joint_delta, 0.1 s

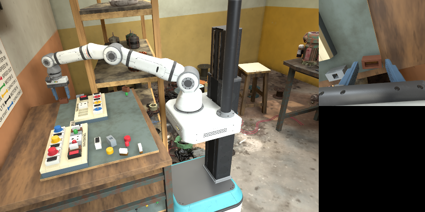R joints 25 63 36 0 81 -104, 732 -320 53, -1 0 -100, 98 -19 -1, 60. Torso joints 434. Base. Camera 485 962 566, -23 -85 -47, -95 30 -7

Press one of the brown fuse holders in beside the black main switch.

R501500515504482493476 B500500500
